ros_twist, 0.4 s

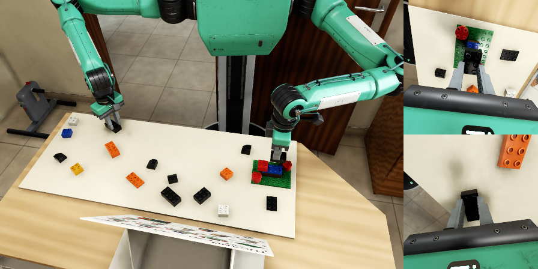R 353 -493 42, 1 0 -100, 79 -62 1, 25. L 571 90 127, -1 -1 -100, 98 -18 -1, 25. Base. Camera 1188 -89 877, -68 -5 -73, -3 100 -5

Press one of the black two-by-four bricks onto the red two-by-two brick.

right_twist: {linear: {x: 0.000, y: -0.001, z: 0.000}, angular: {x: 0.00, y: 0.00, z: 0.00}}
right_gripper: {position: 0.000}
left_twist: {linear: {x: 0.004, y: 0.006, z: -0.093}, angular: {x: 0.00, y: 0.00, z: 0.03}}
left_gripper: {position: 0.000}
cmd_vel: {linear: {x: 0.000, y: 0.000}, angular: {z: 0.000}}
